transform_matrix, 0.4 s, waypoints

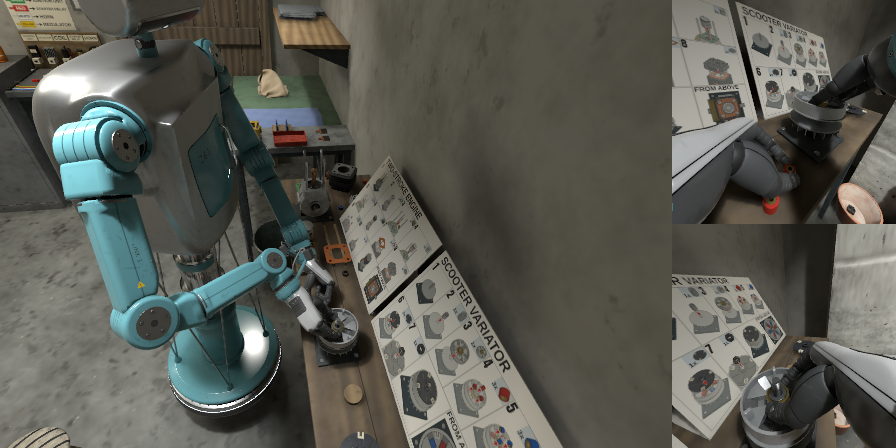R 458 -258 89, 70 15 -70, 24 -97 2, 15, tips 16 27 124, 15 67 125, 7 45 62. L 398 -160 14, -11 -73 -68, -99 15 0, 4, tips 15 -34 124, 15 -61 125, 7 -44 63. Base. Camera 445 -732 836, -1 75 -66, 100 6 6
right matrix: 0.675 0.235 0.699 0.458 0.178 -0.972 0.155 -0.258 0.716 0.020 -0.698 0.089; gripper: 0.015; thumb: 0.016 0.027 0.124; index: 0.015 0.067 0.125; middle: 0.007 0.045 0.062
left matrix: -0.095 -0.989 -0.109 0.398 -0.670 0.145 -0.728 -0.160 0.737 0.004 -0.676 0.014; gripper: 0.004; thumb: 0.015 -0.034 0.124; index: 0.015 -0.061 0.125; middle: 0.007 -0.044 0.063
base: 0.000 0.000 0.000

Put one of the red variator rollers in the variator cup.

right gripper: 0.016; thumb: 0.016 0.025 0.124; index: 0.015 0.069 0.125
left matrix: -0.159 -0.985 -0.073 0.397 -0.691 0.164 -0.704 -0.156 0.705 -0.062 -0.707 0.045; gripper: 0.000; thumb: 0.016 -0.049 0.120; index: 0.017 -0.047 0.120
